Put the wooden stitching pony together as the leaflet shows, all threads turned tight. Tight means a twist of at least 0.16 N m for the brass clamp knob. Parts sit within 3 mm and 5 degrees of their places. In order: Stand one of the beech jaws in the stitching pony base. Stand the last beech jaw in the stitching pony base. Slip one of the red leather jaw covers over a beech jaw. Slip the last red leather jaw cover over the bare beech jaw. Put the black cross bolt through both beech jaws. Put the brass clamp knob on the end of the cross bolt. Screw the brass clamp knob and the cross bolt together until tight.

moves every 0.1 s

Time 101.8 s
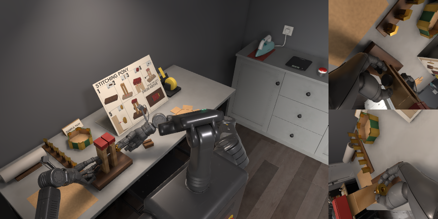C538 R450726463436500423452578541023t515526624i524563625m506566626r490543556l478542551e571713483 L430726439567501574514402489044t515483625i524424626m506424626r490460566l478461560e413724326

L501499499474496469500t500487498i499508498m500506498r500499498l501500498
L500499500469500463500t500499500i500501500m500501500r500500501l501500500
L501499500468501462500r500500501
L501499499468500462500l500500501
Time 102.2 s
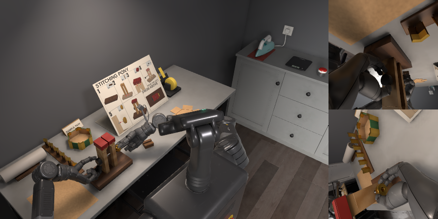C538 R450726463436500423452578541023t515526624i524563625m506566626r490543556l478542551e571713483 L429726439565500576467410528035t515477624i524428626m506427625r490460566l479461559e412721336

L501498499471500466500t500498500i500504500m500503500
L501499499482500479500t500495500i500506500m500505500
Li500506500m500505500
Lt500499500i500502500m500501500
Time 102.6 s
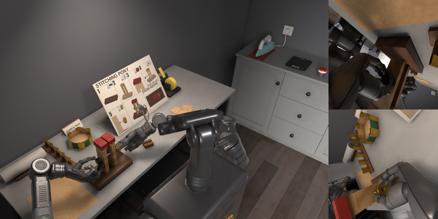C538 R450726463436500423452578541023t515526624i524563625m506566626r490543556l478542551e571713483 L429726439565500576442436550028t515475624i524432626m506431625r490460566l479461560e412720344

L501498499500500500500t500494499i500503499m500502499r500500499l500500499
L502499500t500489497i499505498m500504498r500500497l501500497
L502499502t500493498i499504499m500502499
L503499502t501493498i499505499m500503499r500500497l501500497
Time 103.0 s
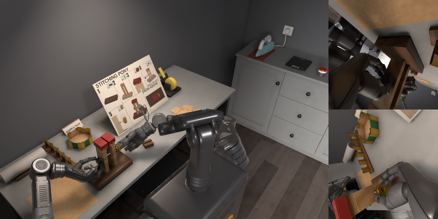C538 R450726463436500423452578541023t515526624i524563625m506566626r490543556l478542551e571713483 L430726440565500576441436550025t515473624i524433625m506432625r490460564l479461557e413720344

L503499502t501492498m500504499r500500497
Lt501491498i499506498r500500497l500500498
Lt501494499i500506499m500504499r500500497l500500498
Lt500498500i500502500m500502500l500499498
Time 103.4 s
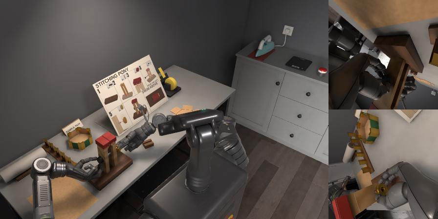C538 R450726463436500423452578541023t515526624i524563625m506566626r490543556l478542551e571713483 L430726440565500576441436550019t516469623i523436624m506434624r490460560l479461554e413720345

Lm500502500r500499499
Lt500498500i500501500m500503500r499498500l500499500
R500498499500499501500 Lt500497500i500502500
R499498499 L500498499t500496500r500499500
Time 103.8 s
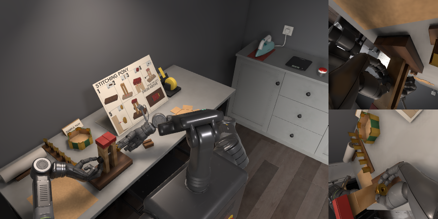C538 R449725463436500423451578540023t515526624i524563625m506566626r490543556l478542551e571713483 L430726440565500576441436550019t515470624i523437625m506435625r490459559l478459554e413720345

R499498499 L500498498t500497500m500502499r500499499
R499498498500499500500 Lt500498500i500501500m500501500
R499498497 L501499499t500501500r500500501l500500501
R498499496 Li500499500r500501502
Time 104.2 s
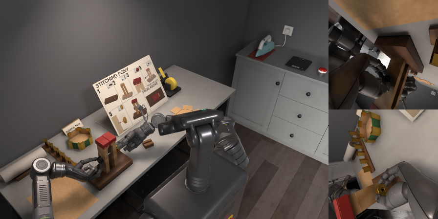C538 R449725462437500422451578540023t515526624i524563625m506566626r490543556l478542551e570714483 L430726440565500576441436550017t516469624i524438625m506435625r490458560l478459554e413720344

R497499495 Li500501500r500501503l501501502
R497498494t503523493i497487496 Ll501501502
R498498495 Lr500500502
Ll500500502
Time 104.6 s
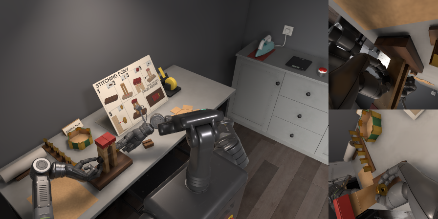C538 R448725461437500422451578540023t515526624i523564625m506565625r490543556l478542551e569714483 L430726440565500576441436550017t516469624i524438625m506435625r490459562l479460556e413720344

Lr500501502
hold
hold
R499499498485500483500t502516496i499491497m500491497 L502499500515501517500t499501501
R499499498471500465500t501505499i500497499m500497499 L502499500530501534500
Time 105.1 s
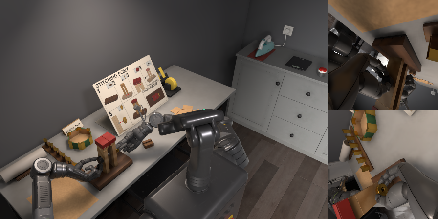C538 R448725462437499423463588529024t515526624i523564625m506565626r490543556l478542551e568713483 L430726440565500576452423541018t516469624i524438625m506435625r490460564l479460558e412720343

R499498497464500455500t500499500i500501500m500501500e459480510 L501498499538500544500r500500501
R499498497463499455500 L501498499538500545500t499500500l500500501e499506462
R499498497463499455500 L502498499538500545500i500499500
R499498498463499454500 L502499499538500545500
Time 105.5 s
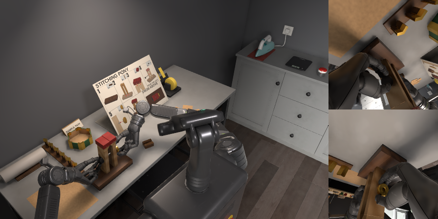C538 R447726461437499423524595480027t515524624i523565625m506568626r490543556l478542551e551707486 L430725440565500576510401491020t516471625i524438625m506435625r490460565l478460559e412723328

R500498499463499454500 L502500499537500544500
R500498499463500455500t500501500m500497499 L502500499537500544500
R501498499463500455500 L503500499537500544500i500501500
R501498499466499458500t500498500i499503500m500500499 L503500499535500542500
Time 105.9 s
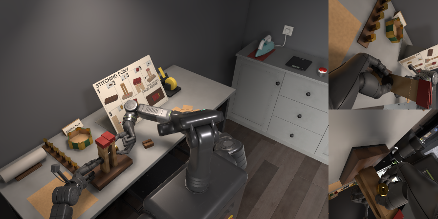C538 R447726461437500423570543443027t515524624i523566626m506568626r490543556l478542551e532706481 L430725439565500576561440448020t516472625i524437625m506436625r490460565l478460559e418730315

R501498500478499473500t500495500i500508500m500505499r500499502l500499503 L502501499523500527500t499501500i500498500m500498500
R501499500493500492500i500509500m500506500r500498506 L502501500507500508500t499505500i500493500m500494500r500500501l501501501
R502499500512500516500t500498500i501506499m500504500r500499505l501498506e515494509 L501500501487499484500t499507500i500491500m500492500e493494507
R502499500527500534500i501501500 L501499501472499467500t499507500i500492500
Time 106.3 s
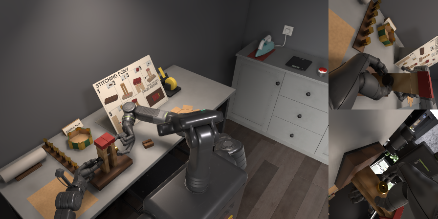C538 R447725461437499422571541442039t515520624i523575625m506573625r490541561l479540556e527706479 L430726439565500576562442447033t515477625i524430625m506429625r490460566l479461560e420732313

R502498500535500543500i501498500r500500502l500500503 L501498500465499458500t500504500i500496500
R502499500537500545500r500500502l500500502 L501498500462500456500t500501500
R502499500536500545500r500500502l500500502 L500498499462501456500
R502499500536500544500r500500502 L500498500463501457500
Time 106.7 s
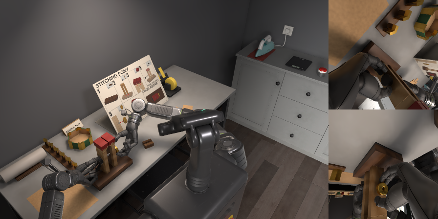C538 R447725461437499422525594479038t515520624i524573625m506573625r490541564l478539559e545706485 L430725440565500576511401491037t515479625i524427625m506427625r490460566l479461560e414725324

R501499499536501544500e547508502 L500499500463500457500
R501498498536501544500r500499501 L501499500463500456500
R502499498536500545500r500499501 L501499499463500456500
R502499498534500542500 L501499500465501459500
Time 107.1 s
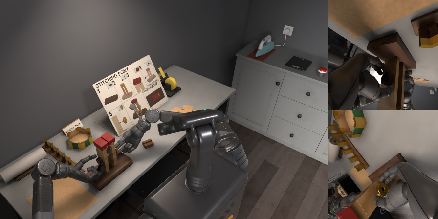C538 R447725461437500422465589528038t515520624i524573625m506573625r490540565l478539559e563710485 L430725440564500577453421540037t515479625i524427625m506427625r490460566l479461560e412721339

R501499496522501527500 L501499500478500474500
R499499493508502510500t500503500i500497500m500498500 L502499501t500496500i500503500m500503500
R499499494t500505500i500495500m500495500 Lt500494500i500505500m500505500
Rt500505500i500495500 Li500505500m500505500
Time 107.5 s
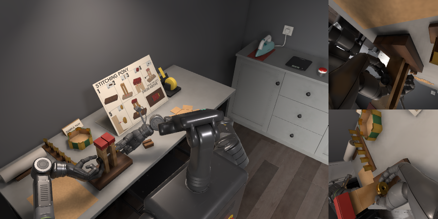C538 R447725459436500423452578540031t515524624i524569625m506570625r490540566l478539559e569714483 L431725440564500577442435549029t515475625i524431626m506431625r490460566l479461560e413720345

R500500498t500504500i500496500m500495500 Lt500496499i500502500m500501500
R500500499497500496500t501507498i499496499m500497499 L500499499503500504500t501490498i499504499m500503499r500499498l500499498
R500499499485500482500t501515496i499493498m500494498r500500497l501500497e487489506 L501499499515500518500t501484495i499507498m500506497r500500497l500500497
R500499499472500467500t502518495i499492498m500494497 L501499499528500533500t501486496r500500497l501500497
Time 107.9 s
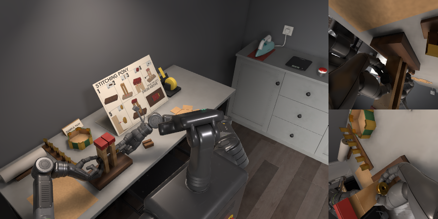C538 R447725459436500423465589529024t514527624i524567625m506567625r490540564l479539558e567712484 L431725441564500577453421539025t516472624i524432625m506432625r490460564l479461557e412720343

R500499500465500458500t502516496r500500497 L500499498535500542500i499508498m500507498r500500497l501500497
R500499499464500456500t503517496i499491498m500492498r500500497l501500498 L500499498537500544500t500486496i499508498r500500497
R500499500463500455500t502516496m500493498l500500498 L500499498537500544500t500484496i499509498m500507498r500500497l500500498e503508461
R500500500463500455500t502514496i498492498m500494498r500500497l500500498 L500499498537500544500t500485496r500500497l500500498
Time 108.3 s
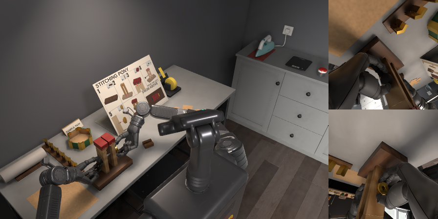C538 R447725459435500424524595479024t514528624i524566625m506567625r490540561l479539555e551707485 L431725440565500576510401492025t516472624i524432625m506432625r491460560l479461554e413723329

R500499500463499455500t502511497i498494498m500495498r500500497l500500498 L501499499537500545500
R500499499463499456500t503509498i499495499m500496499l500501498 L501500499537500544500t500487496i499507498r500499498l500499498
R500499499463500457500t503507499i499496499m500497499r500501498l500501498 L500500499537500544500t500488497m500506498r499499498
R501499499466500460500t502505499i499497499 L501500498535499541500t500491498i499505499m500504499
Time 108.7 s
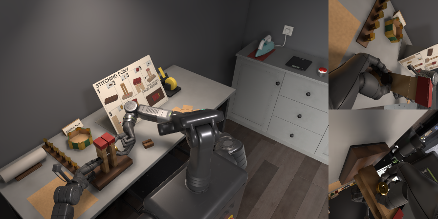C538 R446725459435500424569542441025t515527624i524567625m506567625r490541558l479540552e533707481 L431725440565501576562441448025t516472624i524432625m506432625r490459557l479460552e418730316

R501499499479500474500t500502500i500499500m500499500r500500501l500499500 L501499498522499526500t500497500i500501500m500501500r500500501l500500501
R501500499494500492500t499500500i500500499m500501500l500499501 L501499499507499507500t500500499i500499500m500499500r501501501l500501501
R501499500513500516500t499499500i500501500e513493509 L500498501487500484500t500501500i500499500m500499500e491492508
R502499500528500534500t499499500i500502500m500502500 L501499501472500467500t500501500i500498500m500498500
